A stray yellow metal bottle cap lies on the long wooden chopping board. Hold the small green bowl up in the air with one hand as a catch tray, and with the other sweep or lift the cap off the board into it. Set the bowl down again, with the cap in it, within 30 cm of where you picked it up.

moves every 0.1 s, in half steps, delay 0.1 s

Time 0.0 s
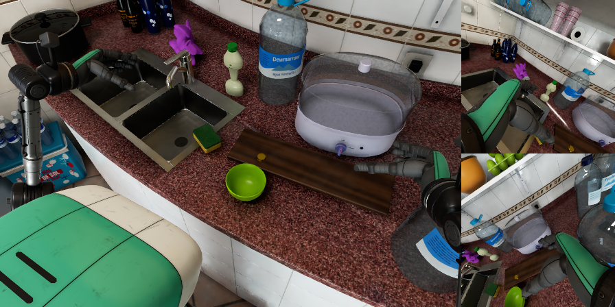C552 R567613335445551567583520552096t515488623i521606624m504606625r487607622l472604602e575654240 L433614405585551515516503401096t515512623i521394624m504394625r487393622l472396602e366665345

hold
Lm500502500
Li498500500m500519499r500511501l500502501
Li496500500m500544485r500542494l502524507
Li495500500m502555462r502563467l506554496
Lm502541456r503551448l507561468
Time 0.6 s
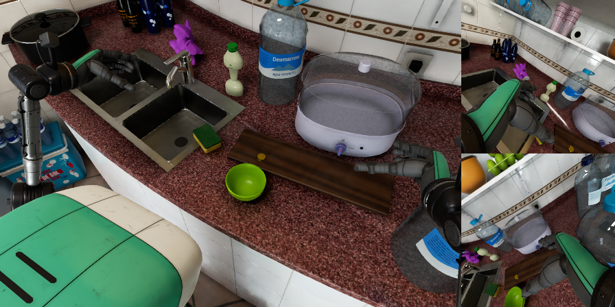C552 R567613335445551567583520552096t515488623i521606624m504606625r487607622l472604602e575654240 L433614405585551515516503401086t515512623i518395624m504428618r487422620l473411608e366665345

Li498500500m502518469l505539455
Ll501511465
Lm500501494l500499483
Li500501500m500500495r500499495
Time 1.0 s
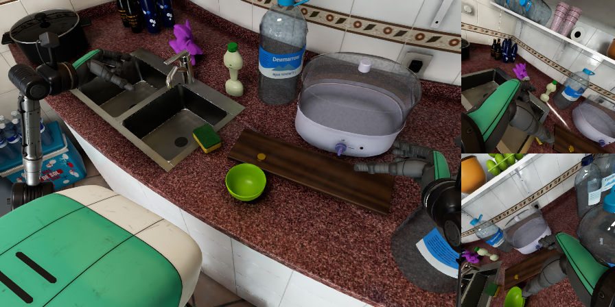C552 R567613335445551567583520552096t515488623i521606624m504606625r487607622l472604602e575654240 L433614405585551515516503401072t515512623i516395624m506456579r490460571l478461564e366665345

R486510502501496496500t500506501i500494501m500494500r500494500l500496502 L512512498504504501500t500494501i500506501
R467530508505490489500t500511501i500489501m500488500r500488500l500491504 L532530498511510505500t500489501i500511501
R451546513508484481500t500511501i500488501m500488500r500488500 L550546495517516508500t500488501i500514498r500500499
R441552514509478475500t500512500i500488500m500488500r500488500 L558554494524520511500t500489499i499514492
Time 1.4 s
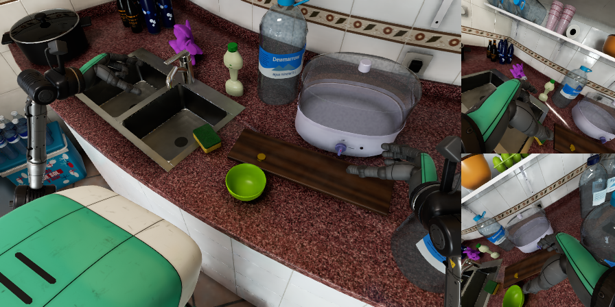C552 R562617336445552565581515557086t515496624i521597626m504598625r488598622l472598605e574658241 L438618405584552513511509401059t515504624i516404625m506456574r490459567l478461560e366667344

R437552514508476473500t500512500i500489500m500488500r500488500l501494503 L558556494526522513500t500489494i500514485
R439550514510476472500t500512500i500489500m500488500r500488500l501490503 L556552495528522512500t500487485i501512485
R445548513510476472500t500513500i500489500m500488500r500488500l500485502 L554548495528522512500t500489484i501508491
R447546513510476472500t500501500i500498500m500496500r500495500l500490501 L552548495528524510500t501491488i501503497
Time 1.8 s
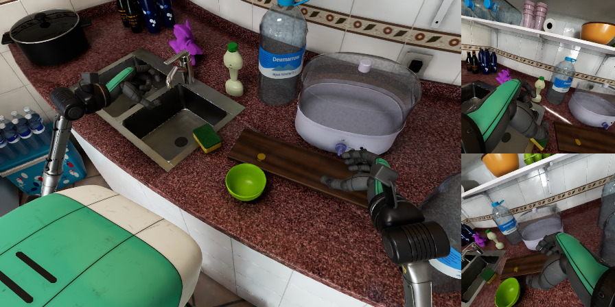C552 R549629339446559560571495570058t515510624i521583626m504583625r488583622l473588609e569669241 L450630403581558511493528404033t516488615i516423609m506456574r490459566l478461560e368675340

R449544511510474472500t500509499i500496499m500498499r500495500l500493500 L550546495526524511500t500496495i500502500
R451544511510474472500t500501500i500497500m500497500l500498500 L548544496526524513500t500497498
R451542513510476472500t500503500i500495500m500495500r500496500l500496500 L546542494528522512500t500499500i500503499r500500499l500500499
R451540513510476472500t500502500 L546542494528522512500t500499500i500500499r500501500
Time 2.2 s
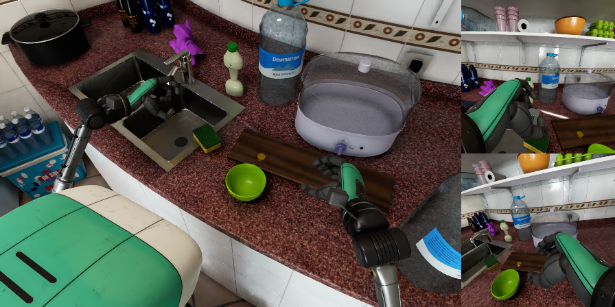C552 R539639341448566555554476580046t515517624i521577625m504578625r488577622l473579609e564676239 L460639402577563508473544414026t516482607i516426608m506456574r490459566l478461560e370680338

R451542511510476472500t501512498i500495499e483522492 L546542494526524513500
R451542511510476472500t502524495i500489498m500496499e483520492 L546542496526524513500i500499500
R451542511510476472500t500501500i500499500m500499500e487514492 L546544496528522510500
R451542511510476472500t499492502i500503501e491508491 L548542494528522510500r500499500
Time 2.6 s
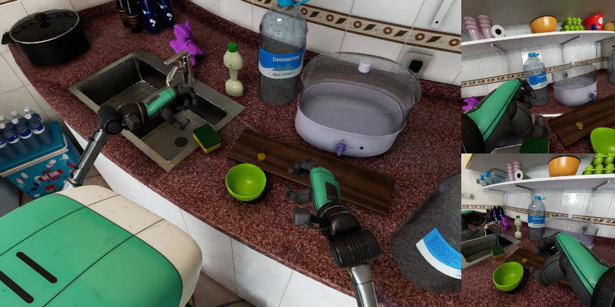C552 R528648344453572551533460586024t516532622i521569624m504573625r488575622l473577609e560681238 L470649401573568509455556430025t516481607i516426607m506456574r490460566l478461559e372681337

R449546511510476472500i500506501e493506493 L548546494526524513500
R449548513510476472500m500501500e495504495 L550544493526524513500
R448552515510476472500t500498500e496504499 L552546493528522512500
R446556515510476472500e496504503 L554550493528522512500
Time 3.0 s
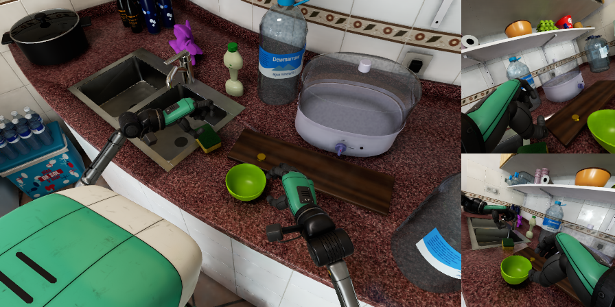C552 R518658346460577549508449586039t515520625i521574625m504574625r488575622l473577609e559682236 L480659400568572510440563451025t516481607i516426607m506456574r490460566l478461559e376682338

R446560517511476474500t500499500e506494503 L556552493526522511500
R452564519509478477500e519478504 L557554492526522511500
R464560519506486483500e521474503 L554548493521518509500
R478550517e515480504 L544540494517514508500
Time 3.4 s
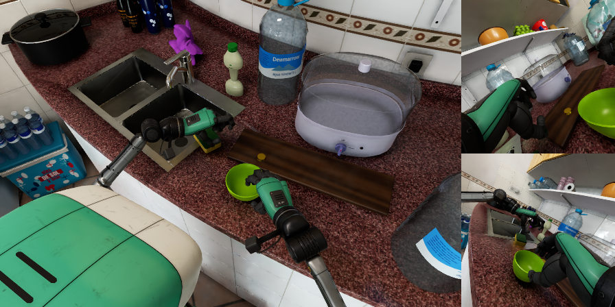C552 R507671350467581548484445582040t515519624i521574625m504574625r488575622l473577609e560680237 L492670398564575514429565474025t516481607i516426607m506456574r490460566l478461559e382684340

R489532510e508490503 L528528496511508505500
R496514503500500500500e504496499 L512512498504504501500
hold
hold
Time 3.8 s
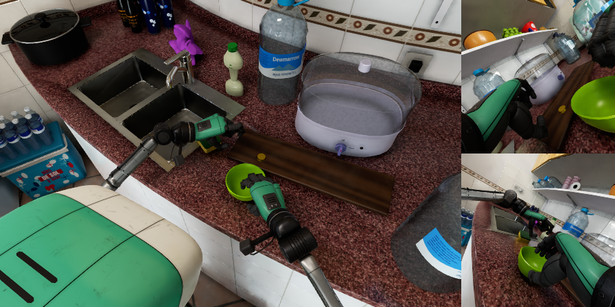C552 R505677352468581549482444581040t515519624i521574625m504574625r488575622l473577609e563678237 L497675398563576515426565482025t516481607i516426607m506456574r490460566l478461559e387684341

hold
hold
R500520512e505494505
R499542522t500503500i500498500m500498500r500497500l500497500e501500510
R496554527t500505500i500495500m500496500r500495500l500495500e496508513
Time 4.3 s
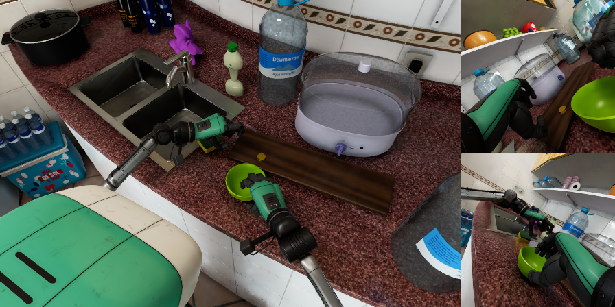C552 R505679353468581549482444581040t515519624i521574625m504574625r488575622l473577609e563677238 L497675398563576515426565482025t516481607i516426607m506456574r490460566l478461559e387684341

R493556525t500505500m500496500r500495500l500495500e496510515
R492546519t500505500i500495500m500496500r500495500l500495500e495508511
R494534513t500504500i500496500m500496500e493512507
R497518506t500504499i500498500m500499500
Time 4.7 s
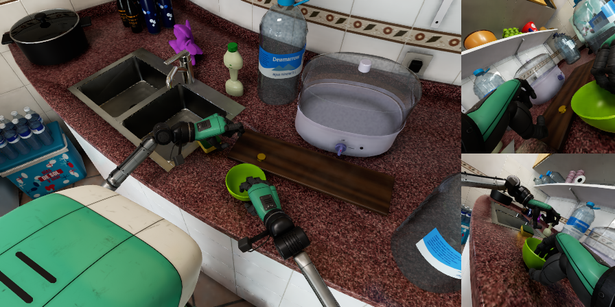C552 R504690358468581548482445581030t515524624i521569625m504570625r488569622l472571609e562679241 L497675398563576515426565482025t516481607i516426607m506456574r490460566l478461559e387684341

Rt500501500i500499500m500499500r500499500
Rt500503499i500498500
Rt501508498i500496499m500498499r500495500l500495500
Rt501514496i500493498m500496499
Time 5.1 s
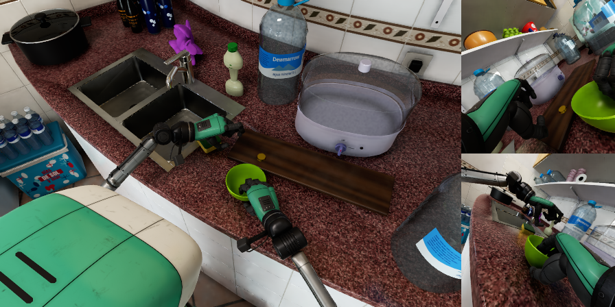C552 R503692359468581549482444581023t515528624i521566625m504568625r488567622l472569609e561680241 L497675398563576515426565482025t516481607i516426607m506456574r490460566l478461559e387684341

Rt501514496i500493498m500496499
Rt500507498i500496499r500498500l500498500
Rt500500501i500499500m500499500r500498500l500498500
Rt500500501i500498500m500499500l500498500
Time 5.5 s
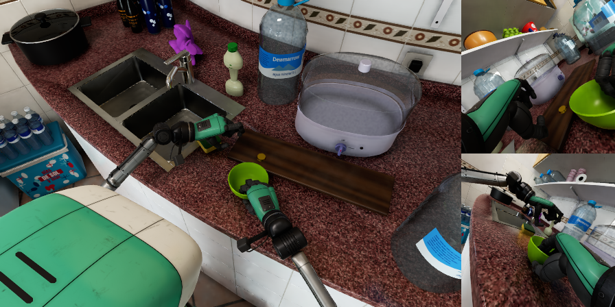C552 R503692359468581548482444581007t516540621i521560624m504564624r488562622l472564609e561680241 L497675398563576515426565482025t516481607i516426607m506456574r490460566l478461559e387684341

Rt500502500r500498500l500498500
Rt500504499i500497500m500498500r500498500l500498500
Ri500497499m500498500r500498500l500498500
Rt500505498i500496499m500498500
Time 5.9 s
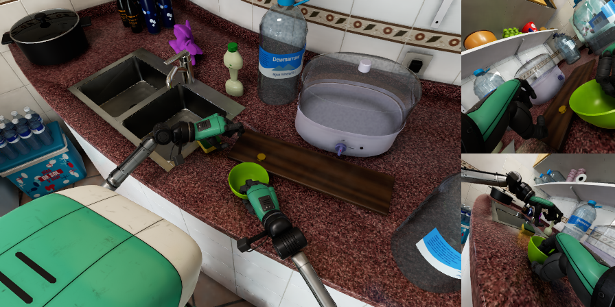C552 R503692359468581549482444581006t516540622i521560624m504562624r488560622l472562609e561680241 L497675398563576515426565482025t516481607i516426607m506456574r490460566l478461559e387684341

Rt500505498i500495499m500498500r500498500
Rt500506498r500499500
Rr500499500
Rt500507498i499495498m500499500r500499500l500499500
Rt500508498i499494498m500498500
Rr500499500
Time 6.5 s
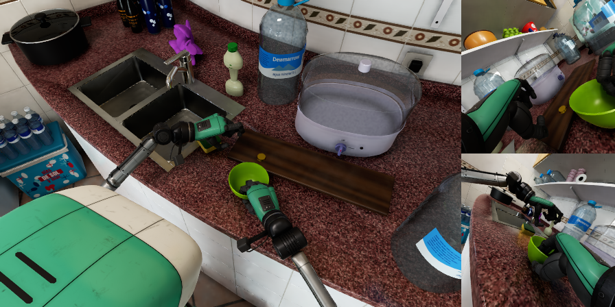C552 R503692359468581549482444581004t516540622i521559624m504560624r488557622l472561609e561680241 L497675398563576515426565482025t516481607i516426607m506456574r490460566l478461559e387684341

Rt500509497i500493498m500498500r500499500
Ri500492498r500499500l500499500
Rt500510496r500499500
Ri500491497m500499499r500499500
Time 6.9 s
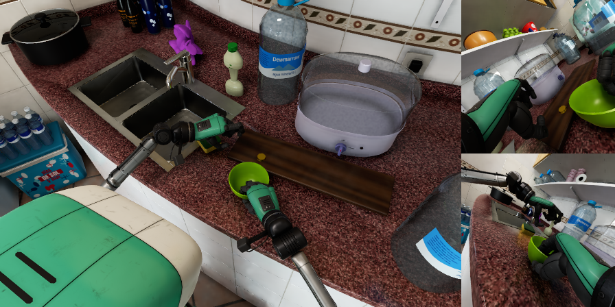C552 R503692359468581549482444581002t516541622i521559625m504558624r488556622l472561609e561680241 L497675398563576515426565482025t516481607i516426607m506456574r490460566l478461559e387684341

Rt500511496r500499500
Rm500499500r500499500
hold
hold
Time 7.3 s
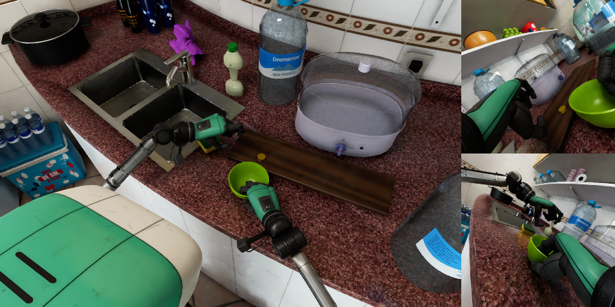C552 R503692359468581548482444581002t516541622i521559625m504557623r488555622l472560609e561680241 L497675398563576515426565482025t516481607i516426607m506456574r490460566l478461559e387684341

R500486500 L516508498498500514500
R500472498 L530518498494500527500
R505456495 L536520497492500533500
R515448492500504502500 L534520497492500533500
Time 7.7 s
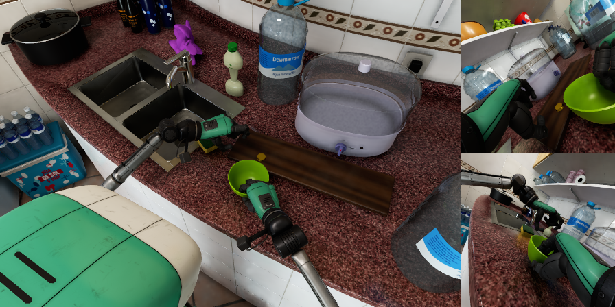C552 R503689358468581548482445581002t516541622i521559625m504556624r488555622l472560609e562679242 L500678398553584512418554481025t516481607i516426607m506456574r490460566l478461559e390682344

R534444481500508502500 L530516498492498533500
R552450469500510500500 L528516498492498533500
R567464461500512500500 L528516496492500533500
R573478458500514500500e524418426 L530516496492500533500
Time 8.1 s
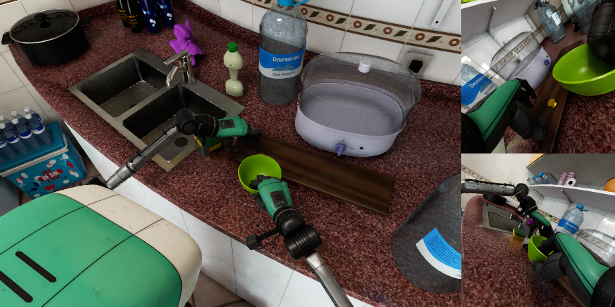C552 R512678354471581551487444582002t516541622i521559625m504556624r488555622l472560609e567671237 L506682397531595507408532478025t516481607i516426607m506456574r490460566l478461559e400675350

R566488463500512500500 L532518498492500531500
R554492469500508500500 L530518500494500531500
R541492476500506500500 L528518498496500527500
R532494482 L526516497495500523500
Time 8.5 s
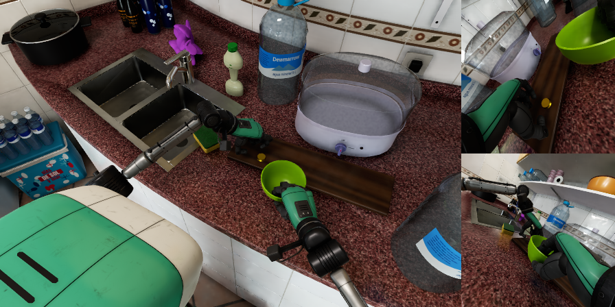C552 R525675347474581553493444583002t516541622i521559625m504556624r488555622l472560609e571655223 L511686397510599502403511477025t516481607i516426607m506456574r490460566l478461559e412667354

R521496489 L516512498498500514500
R507498495500502498500
R500498500
hold
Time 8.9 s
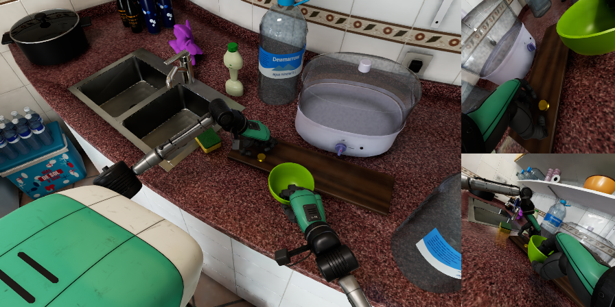C552 R529675344476581553495444583002t516541622i521559625m504556624r488555622l472560609e569653219 L514688396499600501403499477025t516481607i516426607m506456574r490460566l478461559e419663355

L500502500
L512518502
L521536503498500498500
L519542504
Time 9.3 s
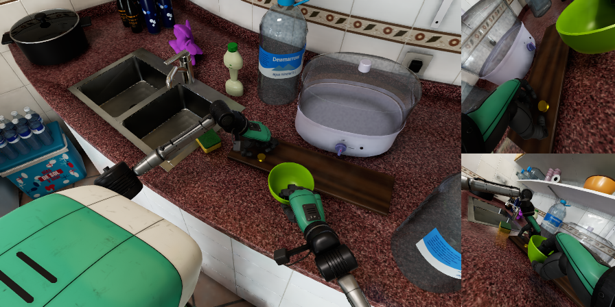C552 R529674344476581553495444583002t516541622i521559625m504556624r488555622l472560609e569653219 L515691397500600500403500477025t516481607i516426607m506456574r490460566l478461559e420663355

Rt500512495i499490497m500499500r500499500 L508534503
L502518500
L500506500
hold
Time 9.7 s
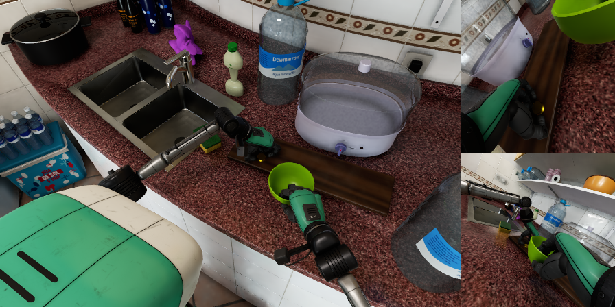C552 R529674345476581553495444583001t516541622i520559625m504556624r488554622l472560609e569653219 L517697397500600500403500477025t516481607i516426607m506456574r490460566l478461559e422665353

hold
L498502500
L498504500
Lt501500500
hold
R500500500 Li500500501
hold
L500502498t501498500i500502501
L500500498t500496500i500505501
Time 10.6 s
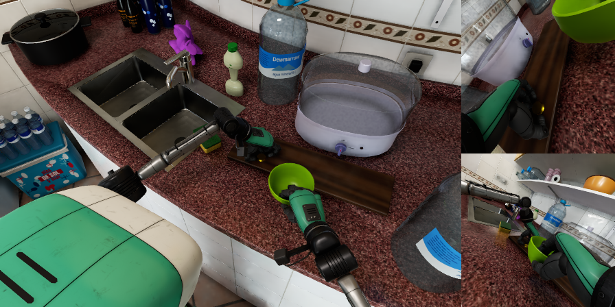C552 R529675344476581553495444583001t516541622i520559625m504555624r488554622l472560609e569653219 L517697397500600500403500477025t517481606i517426607m506456574r490460566l478461559e422665353

L499498496t500496500
Li500503500
Lt500499500
Li500502499m500500499r500500499
Rt499513495i500489496m500499500l499500500 Lm500500498r500500498l501500498
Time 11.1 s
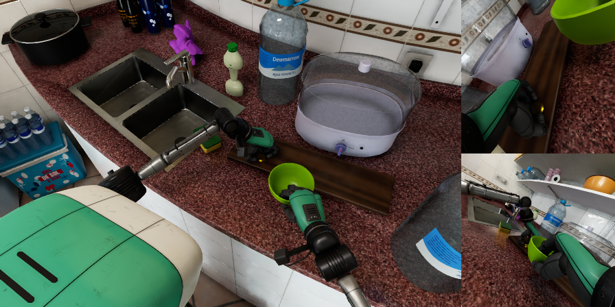C552 R529675344476581553495444583001t516541622i520559625m504555624r488554622l472560609e569654219 L517697397500600500403500477018t517477606i517430608m506456574r490460566l478461559e422665353

Li500502500m500500497r500500497
Lt501496500i501504500m500500501r500500501l500500501
Lt501495500i501504501l500500502
Li501505500
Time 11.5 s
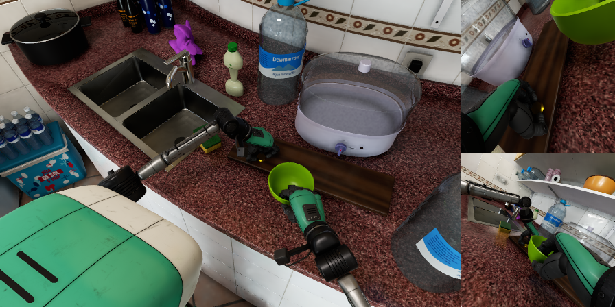C552 R529675344476581553495444583000t516541623i521558625m504555624r488554622l472561610e569654219 L517697397500600500403500477015t517475606i518434607m506457573r490460565l479461559e422665353

Lt500500499i500501499
Lm500500499r500500498l500500499
Lm500500497r500500497l500500498
Lt500499500i500502500
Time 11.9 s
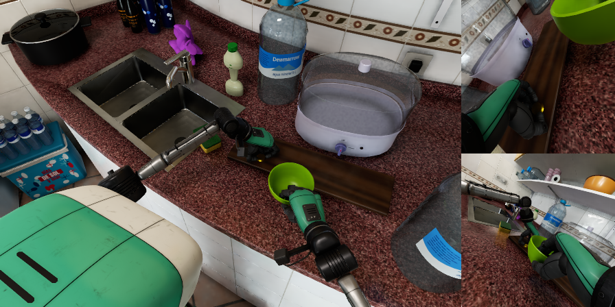C552 R529675344476581553495444583000t516541623i521558625m504555624r488554622l472561610e569654219 L517697397500600500403500477014t517475606i518435607m506456573r490460565l479461559e422665353

Lr500500498l500500498
Lm500500499
Lt500499500
hold
L498496500
L498486498
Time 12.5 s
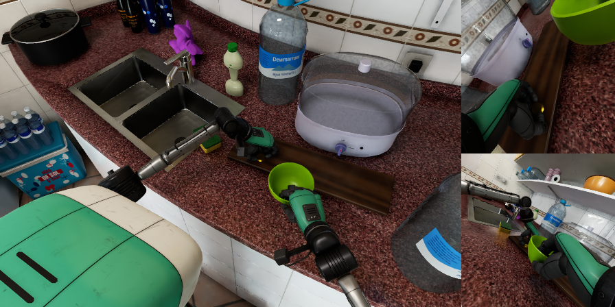C552 R529675344476581553495444583000t516541623i521558625m504555624r488554622l472561610e569654219 L517697397500600500403500477014t517474607i518435608m506456571r490460563l478461557e422665353

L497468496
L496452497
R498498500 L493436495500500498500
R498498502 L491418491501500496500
